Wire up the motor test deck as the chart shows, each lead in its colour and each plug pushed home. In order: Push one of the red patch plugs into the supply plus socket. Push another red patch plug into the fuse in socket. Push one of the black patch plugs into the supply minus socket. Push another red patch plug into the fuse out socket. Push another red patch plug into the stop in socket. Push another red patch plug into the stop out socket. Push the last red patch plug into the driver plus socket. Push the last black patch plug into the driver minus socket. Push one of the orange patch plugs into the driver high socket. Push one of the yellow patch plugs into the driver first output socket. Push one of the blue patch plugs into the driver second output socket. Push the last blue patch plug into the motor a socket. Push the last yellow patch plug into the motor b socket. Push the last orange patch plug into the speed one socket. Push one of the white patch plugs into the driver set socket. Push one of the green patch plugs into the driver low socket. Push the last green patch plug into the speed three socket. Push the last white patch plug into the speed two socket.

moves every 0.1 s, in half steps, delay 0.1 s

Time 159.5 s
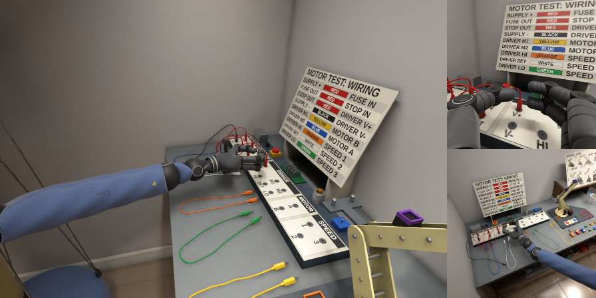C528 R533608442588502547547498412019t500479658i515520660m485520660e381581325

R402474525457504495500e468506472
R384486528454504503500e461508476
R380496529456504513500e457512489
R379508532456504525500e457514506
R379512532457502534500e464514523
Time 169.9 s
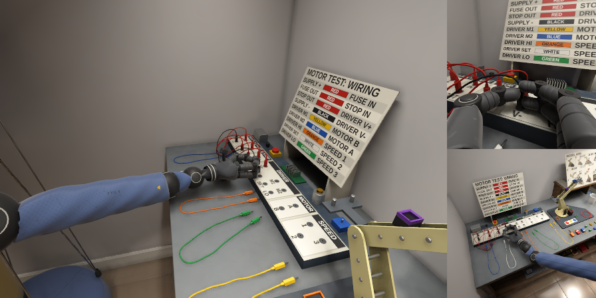C528 R531618444588503548548498412000t500486659i515504661m485512661e394575322

R498528501e504500511
R498524501
R498526501498500501500
hold
hold
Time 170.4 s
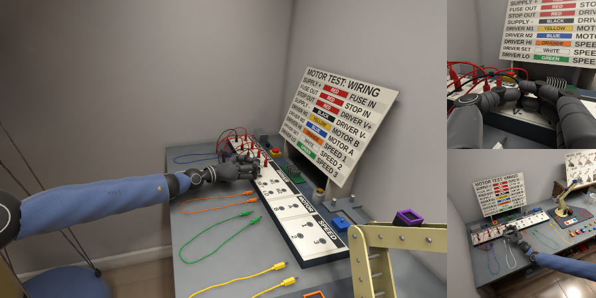C528 R531620444588503548548499412000t500486659i515504661m485512661e394575323

R498512501498500501500
R496502501t500517489
R498498501499500498500t500512492i500492493m500490494
Rt500501497i500505497m500500497
R496496501t500494500i500512499m500507499
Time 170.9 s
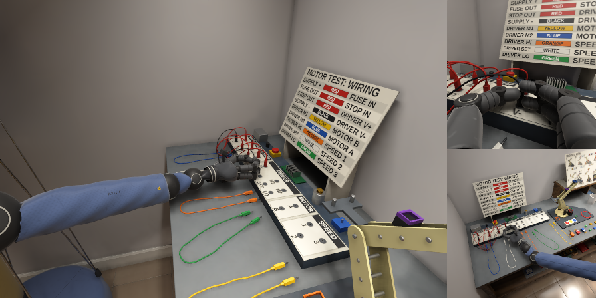C528 R531619444588503548548498412000t500486659i515505661m485512660e394575322

R496492500t500493501i500513499m500508500
R488482496t500492501i500512500m500508501
R482472492t500497500i500505501m500503501
R472464487t500498499i500503500m500502500e493496464
R466458485e492494458
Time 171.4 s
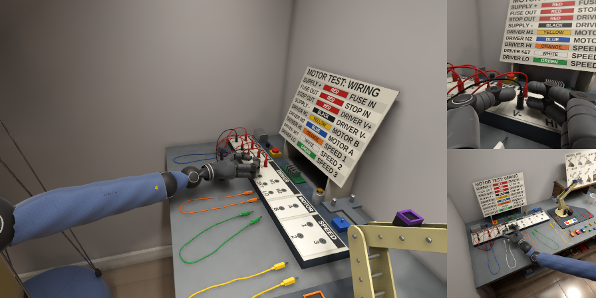C528 R529616443588503548548498412018t500479659i515519660m485520660e393575320

R461454483i500501500
R464458484
R477472492
R493488498
hold
